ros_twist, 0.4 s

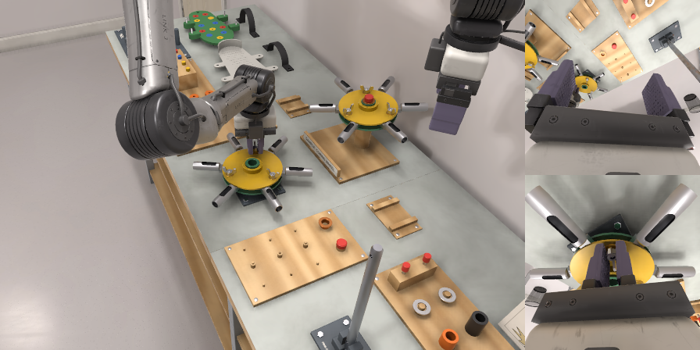R 170 -113 65, 1 0 -100, 68 74 1, 13. L 579 -120 374, 0 0 -100, 36 -93 0, 94. Base. Camera 755 -727 756, -49 54 -68, 74 68 0

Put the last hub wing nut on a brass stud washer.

right_twist: {linear: {x: -0.001, y: 0.000, z: 0.001}, angular: {x: 0.02, y: -0.01, z: -1.05}}
right_gripper: {position: 0.000}
left_twist: {linear: {x: 0.000, y: 0.000, z: 0.000}, angular: {x: 0.00, y: 0.00, z: 0.00}}
left_gripper: {position: 0.094}
cmd_vel: {linear: {x: 0.000, y: 0.000}, angular: {z: 0.000}}
